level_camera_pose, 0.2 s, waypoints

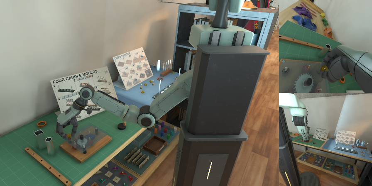R -364 745 880, 0 100 -1, -92 0 -39, 16, tips 18 38 148, 32 73 150, 8 74 149, -13 51 68. Base. Camera 821, 1 47 88, 100 -3 0
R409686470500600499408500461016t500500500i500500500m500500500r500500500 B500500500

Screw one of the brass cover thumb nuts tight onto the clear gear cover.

R409686470500600500400500492001t505527490i497486495m499488495r500501499
